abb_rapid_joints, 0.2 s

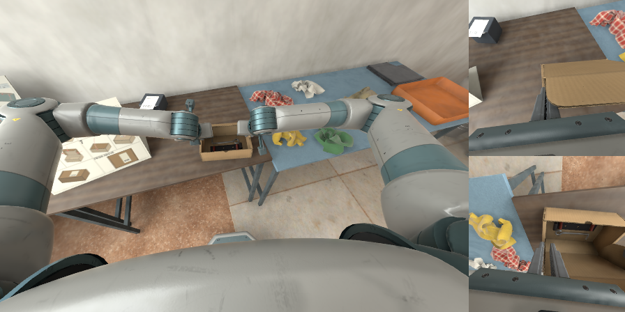R joints 72 35 -90 127 39 -91 96, 584 -120 139, 54 1 -84, 6 100 4, 15. L joints 79 31 -98 126 -139 88 102, 585 98 139, 54 -1 -84, 5 -100 4, 2. Torso joints 764. Base. Head -6 57. Camera 126 -7 676, 54 -5 -84, -10 -100 0
T_ROB_R: MoveAbsJ [72.0,35.0,-90.2,127.4,38.7,-91.5,95.7], vmax, fine, tool0;
T_ROB_R: g_MoveTo 15.4;
T_ROB_L: MoveAbsJ [78.9,31.5,-98.4,126.1,-139.1,88.2,102.0], vmax, fine, tool0;
T_ROB_L: g_MoveTo 1.8;
Set_torso [763.8];
Set_base [0.0,0.0,0.0];
Set_head [-5.6,56.8];

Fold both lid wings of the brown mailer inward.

T_ROB_R: MoveAbsJ [72.1,35.0,-90.1,127.5,38.9,-91.5,95.7], vmax, fine, tool0;
T_ROB_R: g_MoveTo 17.8;
T_ROB_L: MoveAbsJ [78.9,31.4,-98.3,126.0,-139.0,88.2,102.1], vmax, fine, tool0;
T_ROB_L: g_MoveTo 0.0;
Set_base [0.1,0.0,0.0];
